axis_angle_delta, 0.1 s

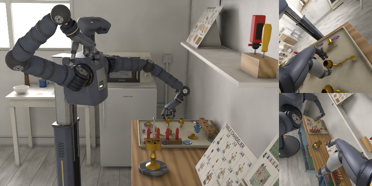R 220 -460 607, 0 0 -100, 50 87 0, 96, tips 15 -12 123, 24 106 124, 6 107 125, -10 40 66, -21 39 60. L 449 443 80, 0 -1 -100, 89 46 -1, 41, tips 15 -19 125, 24 -75 125, 6 -75 125, -10 -40 66, -21 -39 60. Base. Camera 747 -1639 829, -23 94 -26, 97 24 1

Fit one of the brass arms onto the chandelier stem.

right position: 0.0 0.0 0.0; thumb: 0.0 0.0 0.0; index: 0.0 0.0 0.0; middle: 0.0 0.0 0.0; ring: 0.0 0.0 0.0; little: 0.1 0.0 0.0
left position: -0.1 0.0 -0.6; rotation: -0.06 -1.00 0.03 0.1; gripper: 4.1; thumb: 0.0 0.0 0.0; index: 0.0 0.0 0.0; middle: 0.0 0.0 0.0; ring: 0.0 0.0 -0.1; little: 0.0 0.0 0.0
base: 0.0 0.0 0.0
